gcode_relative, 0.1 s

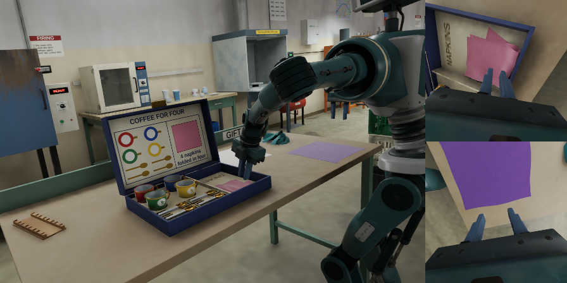R 361 -305 144, 1 10 -99, 100 -4 1, 50. L 334 408 74, 31 0 -95, -95 2 -31, 16. Base. Camera -376 1125 449, 75 -62 -24, -66 -75 -10

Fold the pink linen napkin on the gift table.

T2 G91 G1 X10.2 Y0.4 Z0.0 A0.3 B1.8 C0.1 S39.6
